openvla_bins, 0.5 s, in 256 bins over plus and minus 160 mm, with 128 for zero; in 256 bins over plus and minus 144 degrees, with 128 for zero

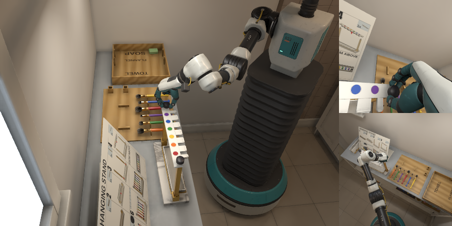R -11 -35 1155, -5 73 68, -95 -25 20, 20, tips 16 29 124, 24 63 125, 6 65 125, -10 40 60, -21 40 55. Base. Camera 1016, 6 -73 -68

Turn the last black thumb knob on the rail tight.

127 128 128 127 138 137 14 127 121 130 128 131 130 129 132 130 128 128 128 128 129 126 128 128 128
